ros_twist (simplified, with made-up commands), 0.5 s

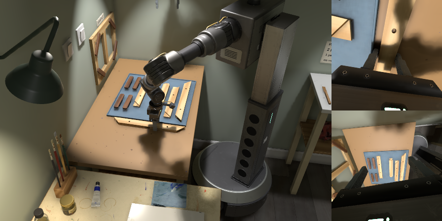R 570 31 452, 0 0 -100, -79 -61 0, 110. L 256 511 16, 0 0 -100, -46 89 0, 46. Base. Camera -615 1512 1163, 49 -61 -62, -78 -63 1

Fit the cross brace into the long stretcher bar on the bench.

right_twist: {linear: {x: 0.000, y: 0.000, z: 0.000}, angular: {x: 0.00, y: 0.00, z: 0.00}}
right_gripper: {position: 0.110}
left_twist: {linear: {x: 0.029, y: -0.046, z: 0.106}, angular: {x: 0.00, y: 0.00, z: -0.24}}
left_gripper: {position: 0.048}
cmd_vel: {linear: {x: 0.000, y: 0.000}, angular: {z: 0.000}}
